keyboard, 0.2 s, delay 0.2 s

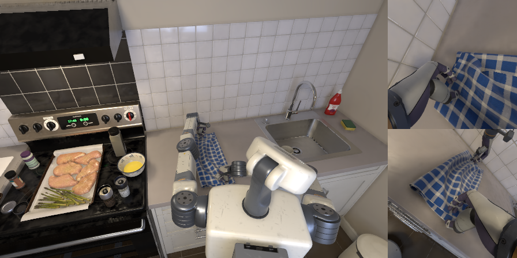R 152 951 717, 1 100 -5, -34 5 94, 24, tips 15 27 125, 24 65 125, 6 66 125, -10 40 66, -22 39 60. L 31 949 1109, -7 99 -9, -50 -11 -86, 24, tips 15 -27 124, 24 -66 126, 6 -67 125, -10 -40 67, -22 -39 60. Base. Camera 1878, -1 62 78, 100 2 0

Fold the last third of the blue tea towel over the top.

R> d1 r20 w3 q1 x1 index 0 2 0 L> a4 r19 s5 e1
